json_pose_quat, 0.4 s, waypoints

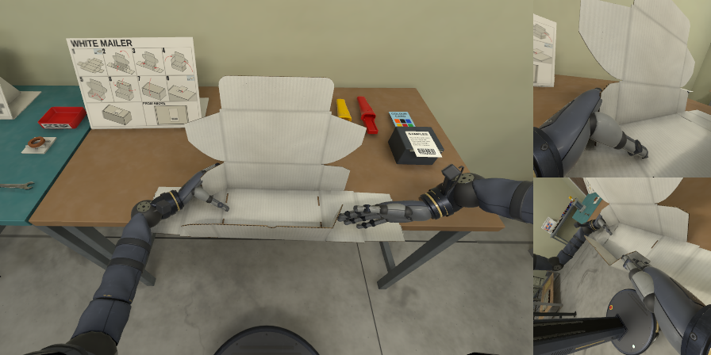R 347 -242 899, -74 57 -34, 67 63 -40, 29, tips 55 104 75, 25 142 99, 4 153 102, -17 144 98, -40 121 88. L 544 117 828, 10 -87 -48, -90 13 -42, 96, tips 29 11 123, 21 -108 123, 4 -106 125, -12 -107 122, -28 -105 102. Base. Head 0 52. Camera 123 -1 1420, 62 0 -79, 0 -100 0
{"right": {"position": [0.347, -0.242, 0.899], "rotation": [0.571, -0.427, -0.698, -0.061], "gripper": 0.029, "thumb": [0.055, 0.104, 0.075], "index": [0.025, 0.142, 0.099], "middle": [0.004, 0.153, 0.102], "ring": [-0.017, 0.144, 0.098], "little": [-0.040, 0.121, 0.088]}, "left": {"position": [0.544, 0.117, 0.828], "rotation": [0.236, 0.481, -0.712, 0.453], "gripper": 0.096, "thumb": [0.029, 0.011, 0.123], "index": [0.021, -0.108, 0.123], "middle": [0.004, -0.106, 0.125], "ring": [-0.012, -0.107, 0.122], "little": [-0.028, -0.105, 0.102]}, "base": [0.000, 0.000, 0.000], "head": [0.000, 0.907]}

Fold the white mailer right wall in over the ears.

{"right": {"position": [0.355, -0.183, 0.898], "rotation": [0.571, -0.386, -0.724, -0.029], "thumb": [0.056, 0.104, 0.075], "index": [0.028, 0.145, 0.097], "ring": [-0.018, 0.144, 0.098], "little": [-0.040, 0.123, 0.085]}, "left": {"position": [0.542, 0.116, 0.814], "rotation": [0.223, 0.475, -0.721, 0.453], "thumb": [-0.003, 0.020, 0.116], "index": [0.022, -0.111, 0.122], "middle": [0.004, -0.107, 0.125], "ring": [-0.012, -0.107, 0.121]}, "head": [0.003, 0.905]}
